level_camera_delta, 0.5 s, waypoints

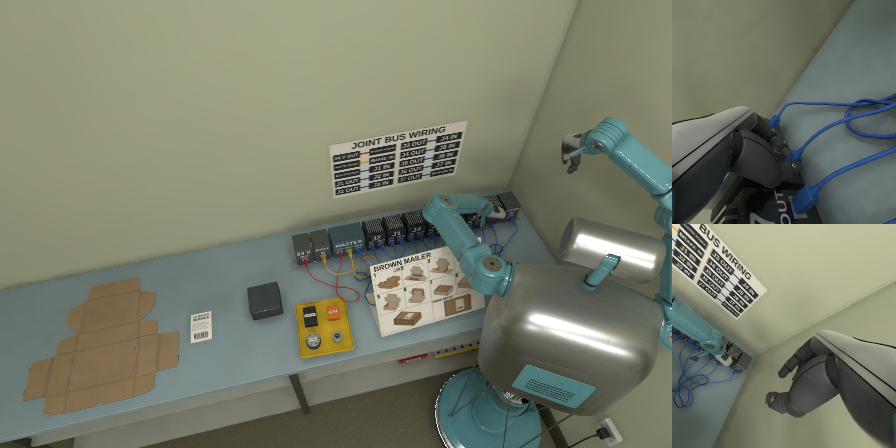R 639 883 914, 16 99 0, -1 0 100, 14, tips 15 26 124, 15 67 126, 7 43 74. L 599 1441 1148, -1 98 22, -98 4 -21, 2, tips 18 -35 124, 16 -58 125, 7 -45 63. Base. Camera 1492, -4 78 63, 100 5 0

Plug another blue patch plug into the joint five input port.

R499501502500500500501t500500500i500500500m500500499 L492501514502499501498t503462480i507538477m500501500 B500500500
